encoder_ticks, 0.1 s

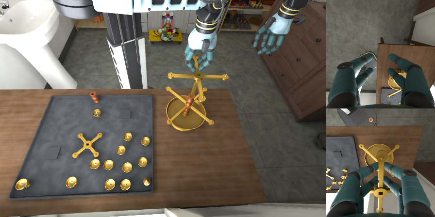R joints 91 8 -96 86 89 -83 19, 451 49 311, 5 2 -100, 51 86 4, 5, tips 18 -9 130, 19 12 131, -19 11 131, -19 -10 130. L joints 100 65 -109 89 -85 80 -5, 502 380 299, 0 0 -100, 88 -47 0, 32, tips 19 24 131, 19 -24 131, -19 -24 131, -19 24 131. Torso joints 848. Base. Camera 730 -297 686, -42 32 -85, 54 84 5
3087,2139,961,3028,3060,1103,2266,5,18,-9,130,19,12,131,-19,11,131,-19,-10,130,3187,2782,804,3061,1076,2954,1996,32,19,24,131,19,-24,131,-19,-24,131,-19,24,131,848,0,0,2048

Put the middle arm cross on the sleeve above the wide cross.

3078,2139,951,3031,3047,1114,2270,0,18,19,114,19,-30,98,-19,-31,97,-19,28,100,3187,2783,804,3062,1076,2954,1997,32,19,24,131,19,-25,131,-19,-24,131,-19,25,131,848,0,0,2048
